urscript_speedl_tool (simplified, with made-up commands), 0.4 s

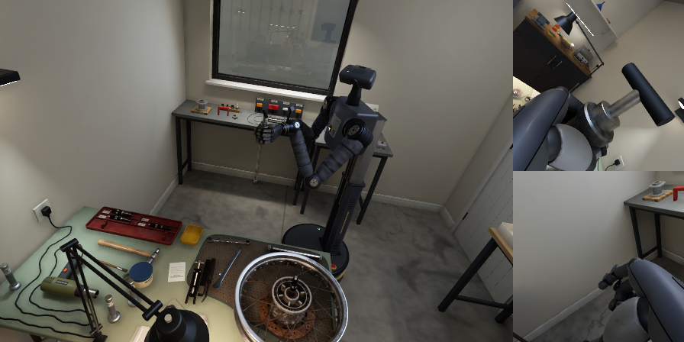R 151 822 1712, -67 58 -47, -57 0 82, 49, tips 15 3 124, 15 91 125, 6 44 74, -10 40 66, -21 39 59. L 58 576 1264, -100 1 0, 0 -2 100, 0, tips 15 -43 120, 19 -53 123, 5 -50 120, -11 -51 118, -27 -67 108. Base. Camera 1157, 6 54 84, 99 -11 0

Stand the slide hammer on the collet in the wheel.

right: speedl(in_tool([-0.002, 0.002, -0.002, 0.00, 0.00, 0.00]), a=5)
right: rq_move(124)
right: set_thumb([0.000, 0.000, 0.000])
right: set_index([0.000, 0.000, 0.000])
right: set_middle([0.000, 0.000, 0.000])
right: set_ring([0.000, 0.000, 0.000])
right: set_little([0.000, 0.000, 0.000])
left: speedl(in_tool([0.000, 0.004, 0.003, 0.00, 0.00, -0.01]), a=5)
left: rq_move(255)
left: set_thumb([0.000, 0.000, 0.000])
left: set_index([0.000, 0.000, 0.000])
left: set_middle([0.000, 0.000, 0.000])
left: set_ring([0.000, 0.000, 0.000])
left: set_little([0.000, 0.000, 0.000])
set_base([0.014, 0.000, 0.028])
